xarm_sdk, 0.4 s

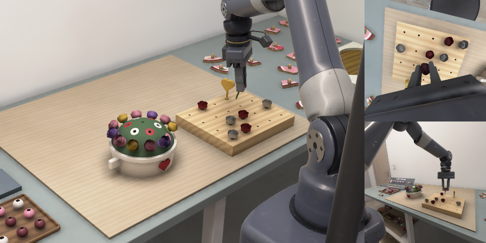R 529 -234 134, -15 -4 -99, -48 87 4, 21. Base. Camera -461 935 881, 63 -60 -50, -68 -74 3
arm.set_servo_cartesian([528.7, -234.2, 134.2, 177.9, -8.6, -150.7])
arm.set_gripper_position(164)
base.move(0.0, 0.0, 0.0)

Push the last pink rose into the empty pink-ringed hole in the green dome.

arm.set_servo_cartesian([497.5, -140.0, 143.5, 174.8, 2.8, -153.9])
arm.set_gripper_position(123)
base.move(0.0, -0.2, 0.0)
